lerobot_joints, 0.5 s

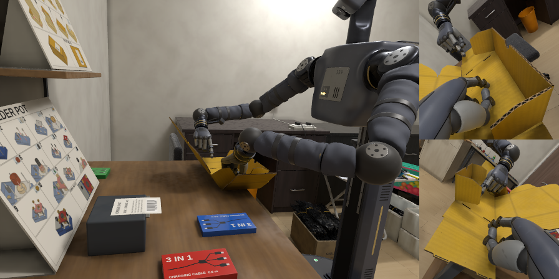R joints 30 47 -34 75 108 -76 -85, 501 -266 797, 1 29 -96, 7 96 29, 0, tips 33 78 95, 29 110 121, 5 40 64, -10 37 59, -22 38 55. L joints 41 32 -62 96 76 -57 -40, 457 21 783, 0 -9 -100, -7 99 -9, 0, tips 32 -78 95, 29 -112 120, 5 -40 64, -10 -37 59, -22 -38 55. Torso joints 681. Base. Camera 758 859 1133, -23 -95 -22, -97 22 5
{"right_j1.pos": 30.4, "right_j2.pos": 47.4, "right_j3.pos": -33.8, "right_j4.pos": 75.2, "right_j5.pos": 108.0, "right_j6.pos": -76.0, "right_j7.pos": -85.1, "right_grip.pos": 0, "right_thumb_x.pos": 33.0, "right_thumb_y.pos": 78.1, "right_thumb_z.pos": 94.6, "right_index_x.pos": 29.0, "right_index_y.pos": 110.0, "right_index_z.pos": 121.4, "right_middle_x.pos": 5.3, "right_middle_y.pos": 40.3, "right_middle_z.pos": 63.8, "right_ring_x.pos": -9.8, "right_ring_y.pos": 37.5, "right_ring_z.pos": 59.0, "right_little_x.pos": -22.0, "right_little_y.pos": 37.7, "right_little_z.pos": 54.7, "left_j1.pos": 41.5, "left_j2.pos": 31.8, "left_j3.pos": -62.2, "left_j4.pos": 96.1, "left_j5.pos": 76.3, "left_j6.pos": -57.1, "left_j7.pos": -40.1, "left_grip.pos": 0, "left_thumb_x.pos": 32.4, "left_thumb_y.pos": -77.9, "left_thumb_z.pos": 94.5, "left_index_x.pos": 29.1, "left_index_y.pos": -112.5, "left_index_z.pos": 120.2, "left_middle_x.pos": 5.4, "left_middle_y.pos": -40.0, "left_middle_z.pos": 63.6, "left_ring_x.pos": -9.9, "left_ring_y.pos": -37.5, "left_ring_z.pos": 59.2, "left_little_x.pos": -21.9, "left_little_y.pos": -37.9, "left_little_z.pos": 54.6, "t1.pos": 681.1, "forward.pos": 0.0, "left.pos": 0.0, "turn_left.pos": 0.0}

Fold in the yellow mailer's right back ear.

{"right_j1.pos": 42.7, "right_j2.pos": 36.8, "right_j3.pos": -35.8, "right_j4.pos": 53.8, "right_j5.pos": 102.8, "right_j6.pos": -78.5, "right_j7.pos": -89.0, "right_grip.pos": 1, "right_thumb_x.pos": 33.0, "right_thumb_y.pos": 78.2, "right_thumb_z.pos": 94.2, "right_index_x.pos": 29.1, "right_index_y.pos": 110.3, "right_index_z.pos": 121.3, "right_middle_x.pos": 5.2, "right_middle_y.pos": 40.3, "right_middle_z.pos": 64.5, "right_ring_x.pos": -9.8, "right_ring_y.pos": 37.5, "right_ring_z.pos": 58.8, "right_little_x.pos": -21.9, "right_little_y.pos": 37.3, "right_little_z.pos": 55.3, "left_j1.pos": 42.1, "left_j2.pos": 31.1, "left_j3.pos": -63.7, "left_j4.pos": 95.3, "left_j5.pos": 73.6, "left_j6.pos": -58.4, "left_j7.pos": -38.4, "left_grip.pos": 0, "left_thumb_x.pos": 32.3, "left_thumb_y.pos": -78.0, "left_thumb_z.pos": 94.6, "left_index_x.pos": 25.9, "left_index_y.pos": -92.5, "left_index_z.pos": 126.0, "left_middle_x.pos": 5.5, "left_middle_y.pos": -40.0, "left_middle_z.pos": 63.5, "left_ring_x.pos": -9.9, "left_ring_y.pos": -37.5, "left_ring_z.pos": 59.1, "left_little_x.pos": -21.7, "left_little_y.pos": -38.0, "left_little_z.pos": 54.7, "t1.pos": 680.4, "forward.pos": 0.0, "left.pos": 0.0, "turn_left.pos": 0.0}
